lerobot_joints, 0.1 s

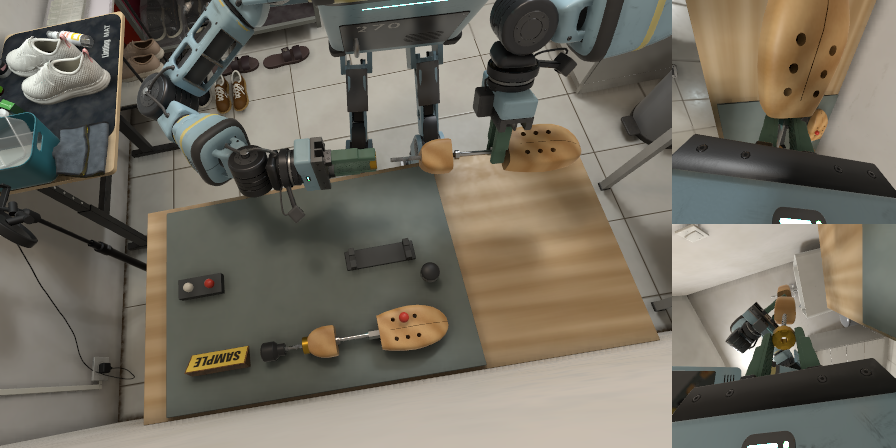R joints 74 55 -46 117 -35 42 -160, 452 -94 184, 0 100 2, -3 2 -100, 30. L joints 146 37 -94 128 -94 87 1, 455 120 182, 43 0 -90, 90 0 43, 15. Torso joints 332. Base. Camera 793 -101 787, -35 -8 -93, 4 99 -10
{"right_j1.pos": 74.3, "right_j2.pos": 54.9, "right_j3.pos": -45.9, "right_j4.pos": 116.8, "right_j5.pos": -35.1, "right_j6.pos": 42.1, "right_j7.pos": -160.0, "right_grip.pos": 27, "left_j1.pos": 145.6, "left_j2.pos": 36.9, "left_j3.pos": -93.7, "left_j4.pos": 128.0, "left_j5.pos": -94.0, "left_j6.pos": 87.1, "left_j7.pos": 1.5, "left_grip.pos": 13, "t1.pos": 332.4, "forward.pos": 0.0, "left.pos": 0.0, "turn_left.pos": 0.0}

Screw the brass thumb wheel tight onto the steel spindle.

{"right_j1.pos": 74.5, "right_j2.pos": 54.7, "right_j3.pos": -46.1, "right_j4.pos": 116.7, "right_j5.pos": -35.3, "right_j6.pos": 42.0, "right_j7.pos": -159.9, "right_grip.pos": 1, "left_j1.pos": 145.7, "left_j2.pos": 36.9, "left_j3.pos": -93.6, "left_j4.pos": 128.1, "left_j5.pos": -93.9, "left_j6.pos": 87.1, "left_j7.pos": 1.5, "left_grip.pos": 0, "t1.pos": 332.4, "forward.pos": -0.1, "left.pos": 0.1, "turn_left.pos": 0.0}
